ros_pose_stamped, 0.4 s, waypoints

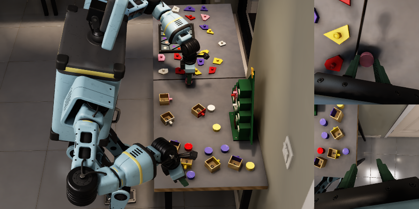R 350 -401 199, 34 8 -94, 25 -97 0, 50. L 416 298 33, -1 0 -100, 0 -100 0, 36. Base. Camera 283 -1342 1639, -1 67 -74, 100 -1 -3
right_pose: {position: {x: 0.3495, y: -0.4006, z: 0.1994}, orientation: {x: -0.976, y: -0.126, z: -0.174, w: 0.021}}
right_gripper: {position: 0.0501}
left_pose: {position: {x: 0.4155, y: 0.2977, z: 0.0330}, orientation: {x: -1.000, y: -0.002, z: 0.003, w: 0.001}}
left_gripper: {position: 0.0356}
base: {forward: 0.0000, left: 0.0000, turn_left: 0.000}

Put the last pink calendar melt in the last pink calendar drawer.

right_pose: {position: {x: 0.3497, y: -0.4004, z: 0.1999}, orientation: {x: -0.976, y: -0.125, z: -0.180, w: 0.021}}
right_gripper: {position: 0.0493}
left_pose: {position: {x: 0.3887, y: 0.2711, z: 0.0741}, orientation: {x: -1.000, y: -0.002, z: -0.006, w: 0.001}}
left_gripper: {position: 0.0337}
base: {forward: 0.0005, left: -0.0004, turn_left: 0.000}
